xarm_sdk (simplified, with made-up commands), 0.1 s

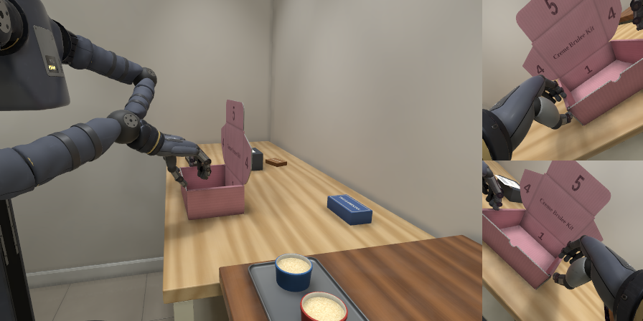R 452 -134 119, 30 16 -94, 89 32 34, 34, tips 15 22 125, 21 72 126, 4 71 125, -12 72 122, -28 74 109. L 438 109 88, 37 -11 -92, -93 7 -37, 34, tips 15 -23 124, 21 -71 125, 4 -71 125, -12 -71 122, -27 -74 109. Base. Camera 410 -903 357, 21 95 -25, 98 -22 0
right.set_servo_cartesian([451.8, -133.8, 119.2, 160.3, -2.5, 110.4])
right.set_gripper_position(303)
right.move_thumb(15.0, 22.3, 124.7)
right.move_index(21.1, 71.6, 125.5)
right.move_middle(3.8, 71.4, 125.5)
right.move_ring(-12.2, 72.0, 121.9)
right.move_little(-27.7, 74.1, 109.2)
left.set_servo_cartesian([438.5, 108.6, 87.6, -158.0, -4.3, -95.7])
left.set_gripper_position(299)
left.move_thumb(15.5, -22.5, 124.2)
left.move_index(20.7, -71.5, 125.2)
left.move_middle(3.9, -71.0, 124.8)
left.move_ring(-12.1, -71.5, 121.8)
left.move_little(-27.4, -73.8, 109.5)
base.move(0.0, 0.0, 0.0)

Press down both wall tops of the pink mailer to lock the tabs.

right.set_servo_cartesian([449.1, -136.4, 107.5, 159.7, -3.3, 102.6])
right.set_gripper_position(305)
right.move_thumb(14.9, 22.4, 124.7)
right.move_index(21.0, 72.5, 125.7)
right.move_middle(4.3, 70.6, 125.4)
right.move_little(-27.6, 74.3, 109.2)
left.set_servo_cartesian([437.6, 110.1, 78.3, -159.6, -3.9, -95.5])
left.set_gripper_position(267)
left.move_thumb(15.4, -21.9, 124.2)
left.move_index(20.3, -65.4, 124.5)
left.move_middle(3.9, -70.9, 124.9)
left.move_ring(-12.0, -71.6, 121.8)
left.move_little(-27.2, -73.7, 109.5)
base.move(0.1, 0.0, 0.0)
